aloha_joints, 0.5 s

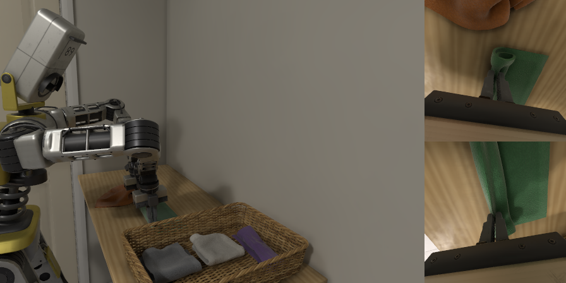R joints 101 27 -124 109 -96 59 -11, 404 -102 35, 8 0 -100, 100 5 8, 5. L joints 100 20 -123 107 86 -59 -1, 397 65 37, 8 0 -100, 100 5 8, 8. Torso joints 446. Base. Camera 181 -1028 532, 43 88 -21, 90 -43 4
[1.751, 0.354, -2.141, 1.868, 1.498, -1.033, -0.014, 0.08, 1.754, 0.470, -2.162, 1.902, -1.669, 1.024, -0.191, 0.04, 0.446, 0.000, 0.000, 0.000]

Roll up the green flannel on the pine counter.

[1.702, 0.334, -2.058, 1.586, 1.862, -1.186, -0.394, 0.05, 1.707, 0.422, -2.068, 1.614, -1.313, 1.205, -0.545, 0.03, 0.446, 0.000, 0.000, 0.000]
